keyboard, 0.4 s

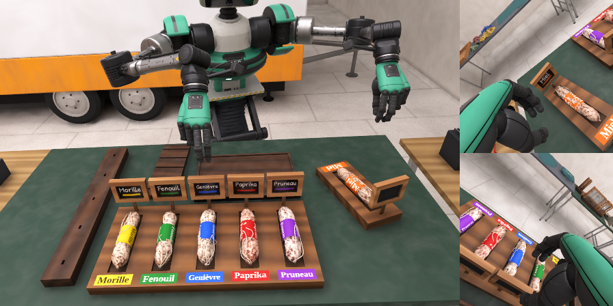R -83 436 647, 0 100 -4, -1 -4 -100, 60, tips 15 9 124, 24 84 125, 6 84 125, -10 40 66, -21 39 59. L 391 436 781, 0 100 -1, 1 1 100, 23, tips 15 -28 124, 24 -66 125, 6 -66 125, -10 -40 66, -22 -39 60. Base. Camera 1485, -3 57 82, 100 5 0

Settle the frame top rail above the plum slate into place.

R> a93 w2 L> x1
